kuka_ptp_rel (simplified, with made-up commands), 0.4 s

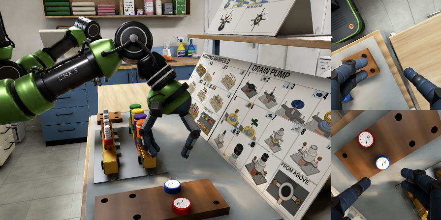R joints 0 4 110 -17 -78 -154, 536 -250 125, -1 1 -100, -89 46 1, 50, tips 0 -34 145, 12 33 146, -12 33 147. L joints 27 -3 125 -20 -86 -152, 410 430 163, 0 0 -100, 51 86 0, 60, tips 0 39 145, 12 -38 147, -12 -38 147. Torso joints 736. Base. Camera 404 -755 377, 23 93 -30, 97 -25 -2

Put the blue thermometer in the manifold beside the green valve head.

R: PTP_REL {A1 0.42, A2 -0.14, A3 -1.66, A4 0.11, A5 1.83, A6 0.19}
R: GRIP(49.9)
L: GRIP(60.4)
